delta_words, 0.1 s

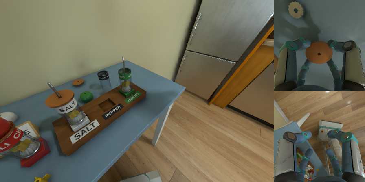R 355 4 222, 0 100 -1, -40 -1 -91, 49, tips 0 -31 123, 32 0 123, 0 31 123, -32 0 123. L -608 270 29, 0 100 0, 29 0 96, 51, tips 0 32 123, 32 0 123, 0 -33 123, -32 0 123. Base. Head -13 42. Camera 1128, 0 67 74, 100 0 0

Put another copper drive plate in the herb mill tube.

R right 0 open 1t500500500i500500500m500500500r500500500 L right 36 up 33 away 17 close 15t500490497i486500496m500516495r515500495 B500500500 E500499
